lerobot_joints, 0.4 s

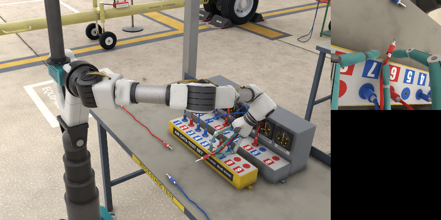R joints 101 54 -120 74 131 -93 -68, 487 -382 96, -46 38 -81, 23 93 30, 27, tips 0 -20 200, 17 10 200, -16 10 200. Torso joints 378. Base. Camera -408 -1311 1020, 49 72 -49, 83 -56 1
{"j1.pos": 101.4, "j2.pos": 53.6, "j3.pos": -119.8, "j4.pos": 74.0, "j5.pos": 131.5, "j6.pos": -92.7, "j7.pos": -68.5, "grip.pos": 15, "thumb_x.pos": 0.0, "thumb_y.pos": -20.2, "thumb_z.pos": 199.5, "index_x.pos": 17.3, "index_y.pos": 10.2, "index_z.pos": 199.5, "middle_x.pos": -16.1, "middle_y.pos": 10.2, "middle_z.pos": 199.6, "t1.pos": 377.8, "forward.pos": 0.0, "left.pos": 0.0, "turn_left.pos": 0.0}

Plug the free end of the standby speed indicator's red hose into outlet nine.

{"j1.pos": 103.5, "j2.pos": 58.8, "j3.pos": -119.3, "j4.pos": 81.9, "j5.pos": 128.6, "j6.pos": -88.2, "j7.pos": -71.1, "grip.pos": 16, "thumb_x.pos": 0.0, "thumb_y.pos": -20.8, "thumb_z.pos": 199.9, "index_x.pos": 17.8, "index_y.pos": 10.4, "index_z.pos": 200.1, "middle_x.pos": -19.5, "middle_y.pos": 8.7, "middle_z.pos": 200.2, "t1.pos": 377.8, "forward.pos": 0.0, "left.pos": 0.0, "turn_left.pos": 0.0}
